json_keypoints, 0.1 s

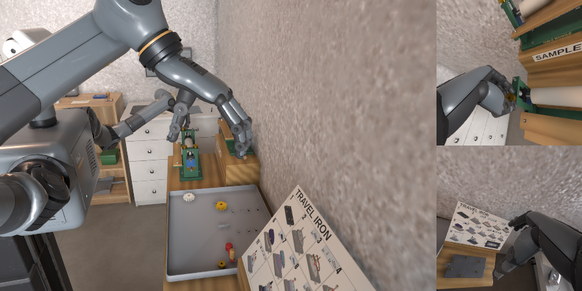R 413 -331 589, 0 0 -100, 91 -42 -1, 96, tips 17 -13 122, 29 106 123, 6 107 125, -18 107 121. L 465 688 195, -1 0 -100, -87 -49 1, 16, tips 17 -30 123, 25 -61 124, 6 -63 124, -13 -40 59. Base. Camera 340 -730 775, 20 88 -44, 97 -22 1
{"right": {"points": [413.3, -331.8, 709.4, 360.4, -306.7, 589.7, 465.5, -355.8, 589.1], "thumb": [16.8, -12.7, 121.9], "index": [29.1, 106.0, 123.5], "middle": [5.6, 107.0, 124.6], "ring": [-18.0, 106.8, 121.1]}, "left": {"points": [465.6, 688.4, 315.1, 449.0, 679.2, 195.3, 480.0, 696.6, 195.0], "thumb": [17.1, -30.0, 123.2], "index": [24.8, -61.5, 124.4], "middle": [5.6, -62.6, 124.4], "ring": [-13.3, -40.3, 59.4]}, "base": [0.0, 0.0, 0.000]}

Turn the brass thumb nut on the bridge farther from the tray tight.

{"right": {"points": [412.7, -331.3, 709.7, 359.9, -306.3, 590.0, 465.0, -355.4, 589.5]}, "left": {"points": [464.0, 689.2, 315.0, 453.0, 688.5, 195.1, 473.8, 688.7, 195.0], "thumb": [19.2, -57.0, 112.8], "index": [23.9, -46.8, 119.3], "middle": [5.6, -48.0, 117.8], "ring": [-13.2, -40.8, 58.4]}}
